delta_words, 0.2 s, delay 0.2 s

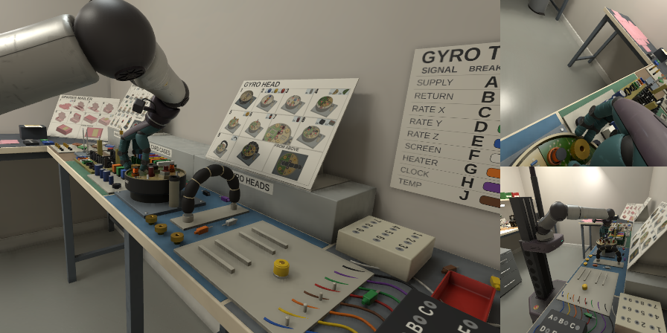R -311 187 769, 0 100 0, -95 0 32, 31, tips 15 23 124, 24 69 125, 6 70 125, -10 40 66, -22 38 60. Base. Camera 1081, 1 21 98, 100 -7 0

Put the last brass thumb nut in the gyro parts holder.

R down 1 close 10t500505500i500496500m500495500r500500500l500500500 B500500500
